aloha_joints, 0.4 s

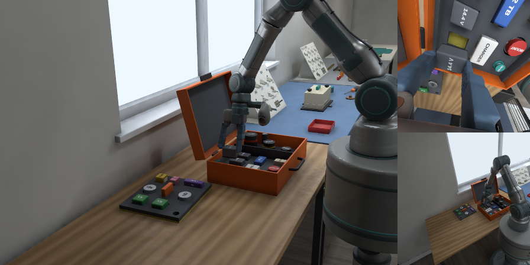R joints -1 36 115 25 34 -123, 507 64 129, -5 23 -97, -98 -20 0, 55. Torso joints 251. Base. Camera -247 1276 685, 58 -75 -32, -80 -60 -3
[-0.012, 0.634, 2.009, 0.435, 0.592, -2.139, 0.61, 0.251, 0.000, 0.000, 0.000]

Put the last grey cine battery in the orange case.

[0.007, 0.657, 2.010, 0.460, 0.554, -2.129, 0.50, 0.252, 0.000, 0.000, 0.000]
